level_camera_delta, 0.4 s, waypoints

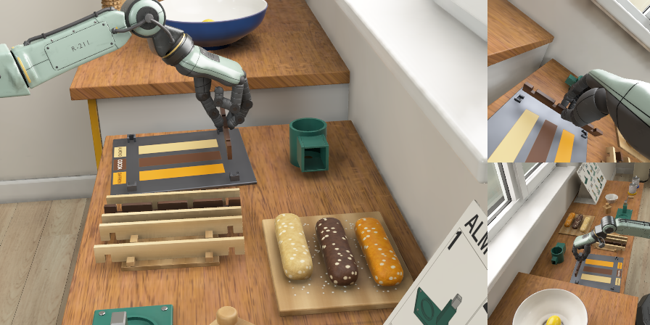R -58 547 1331, 6 100 6, 99 -6 12, 3, tips 20 45 149, 31 68 150, 8 67 150, -14 51 67. Camera 1433, -2 44 90, 100 4 0

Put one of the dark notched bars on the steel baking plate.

R502521504501498500497t501512496i499496498m500495498r500499501
